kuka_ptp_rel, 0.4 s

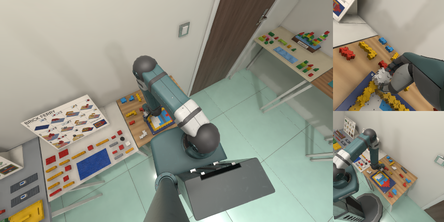R joints -25 70 119 -48 7, 443 201 68, 0 8 -100, 94 34 2, 38, tips 17 17 125, 21 71 126, 4 70 126. Torso joints 825. Base. Camera -2 157 994, 40 -11 -91, -27 -96 0

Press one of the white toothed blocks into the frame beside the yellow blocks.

PTP_REL {A1 2.07, A2 2.22, A3 4.99, A4 -6.95, A5 -0.06}
GRIP(23.3)
